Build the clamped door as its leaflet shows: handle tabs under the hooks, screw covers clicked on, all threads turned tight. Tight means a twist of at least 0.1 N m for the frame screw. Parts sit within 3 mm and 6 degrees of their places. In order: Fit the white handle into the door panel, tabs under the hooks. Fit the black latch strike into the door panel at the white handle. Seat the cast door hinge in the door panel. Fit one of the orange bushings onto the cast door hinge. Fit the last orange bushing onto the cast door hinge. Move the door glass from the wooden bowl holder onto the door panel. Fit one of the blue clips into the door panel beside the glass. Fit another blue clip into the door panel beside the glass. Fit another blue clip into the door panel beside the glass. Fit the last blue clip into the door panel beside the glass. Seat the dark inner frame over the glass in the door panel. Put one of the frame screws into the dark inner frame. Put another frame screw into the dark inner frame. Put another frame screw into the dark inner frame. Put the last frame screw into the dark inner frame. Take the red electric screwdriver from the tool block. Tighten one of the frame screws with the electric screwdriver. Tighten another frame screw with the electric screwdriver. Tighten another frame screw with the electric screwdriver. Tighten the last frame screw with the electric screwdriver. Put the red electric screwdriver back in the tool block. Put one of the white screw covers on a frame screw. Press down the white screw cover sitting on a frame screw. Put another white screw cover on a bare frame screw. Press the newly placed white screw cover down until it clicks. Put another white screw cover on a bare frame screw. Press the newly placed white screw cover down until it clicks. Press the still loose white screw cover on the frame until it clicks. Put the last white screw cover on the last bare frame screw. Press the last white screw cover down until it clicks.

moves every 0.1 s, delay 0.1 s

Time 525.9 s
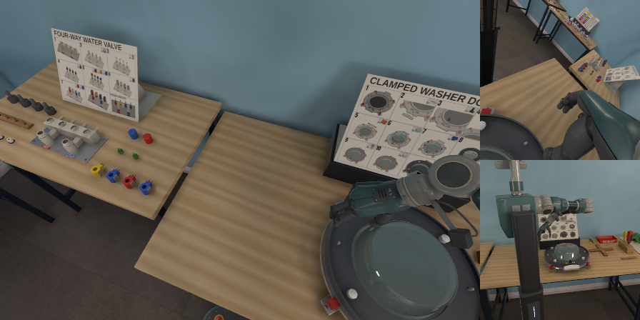C555 R565638300500600500400500509072t515503624i524591625m507590625r490540566l478539560e622564231

hold
hold
hold
hold
hold
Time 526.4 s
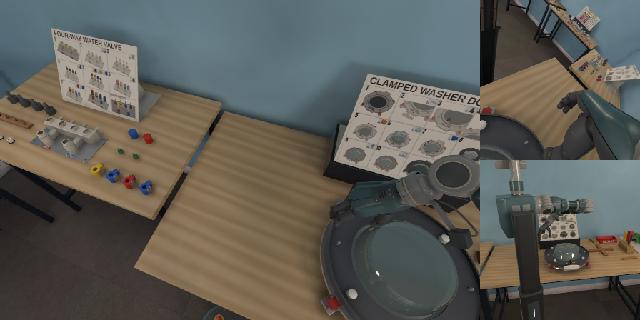C555 R565638300500600500400501509072t515503624i524591625m507590625r490540566l478539560e622564231

hold
hold
R498499499
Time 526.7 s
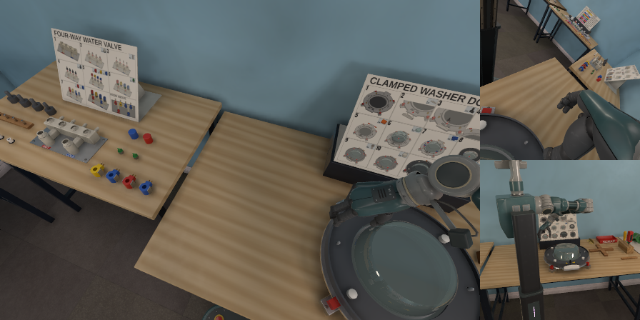C555 R565638300500600500400501509072t515503624i524591625m507590625r490540566l478539560e622564231

done
